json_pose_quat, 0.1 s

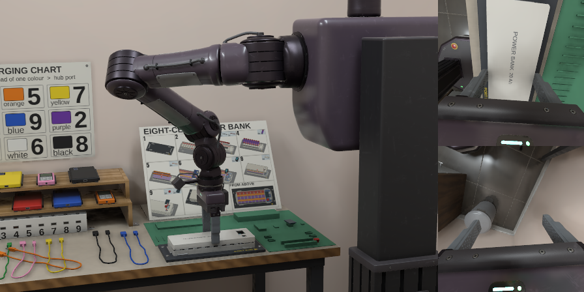R 560 -332 173, 0 0 -100, 90 44 0, 110. L 345 272 42, 0 0 -100, 100 0 0, 79. Base. Camera -1245 680 576, 95 -26 -18, -27 -96 -1
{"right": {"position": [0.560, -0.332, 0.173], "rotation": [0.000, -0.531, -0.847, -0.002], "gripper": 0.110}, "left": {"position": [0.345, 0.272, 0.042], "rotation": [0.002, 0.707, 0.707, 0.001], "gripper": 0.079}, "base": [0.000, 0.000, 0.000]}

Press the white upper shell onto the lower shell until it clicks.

{"right": {"position": [0.559, -0.332, 0.174]}, "left": {"position": [0.344, 0.272, 0.039], "rotation": [0.003, 0.707, 0.707, 0.001], "gripper": 0.069}}
